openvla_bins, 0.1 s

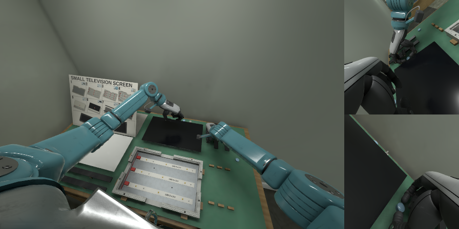R 202 130 720, 1 69 73, 14 -72 68, 11, tips 17 29 106, 17 66 108, 7 43 74. L 8 37 688, 5 72 69, -100 3 5, 11, tips 18 -28 106, 18 -66 108, 6 -43 74. Base. Head 25 44. Camera 597, 0 -72 -69

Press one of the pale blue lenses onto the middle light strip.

128 128 128 128 128 128 12 128 128 128 128 128 128 128 128 128 128 128 128 128 128 128 30 128 128 128 128 128 128 128 128 128 128 128 128 128 128
